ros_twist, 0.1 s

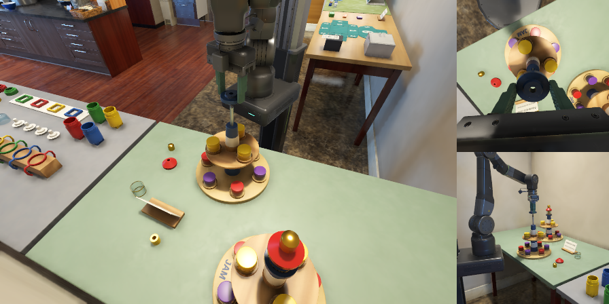R 424 166 329, 0 0 -100, -1 100 0, 56. Base. Camera 800 498 626, -51 -48 -72, -66 75 -3

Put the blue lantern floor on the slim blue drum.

twist: {linear: {x: 0.001, y: 0.006, z: -0.032}, angular: {x: 0.00, y: 0.00, z: 0.00}}
gripper: {position: 0.045}
cmd_vel: {linear: {x: 0.000, y: 0.000}, angular: {z: 0.00}}
